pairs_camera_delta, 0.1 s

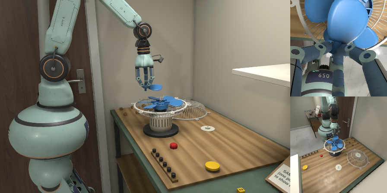R 3 -53 1144, 6 97 22, -9 23 -97, 5, tips 0 -21 146, 6 2 146, -5 2 146. Base. Camera 494, -3 -96 -27

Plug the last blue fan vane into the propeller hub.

position x=+27 y=+17 z=-15 rotation rx=+1.3 ry=+25.0 rz=+5.3 grip=+6 thumb thumb_x=+0 thumb_y=+14 thumb_z=-7 index index_x=-19 index_y=-10 index_z=-14 middle middle_x=+20 middle_y=-11 middle_z=-15
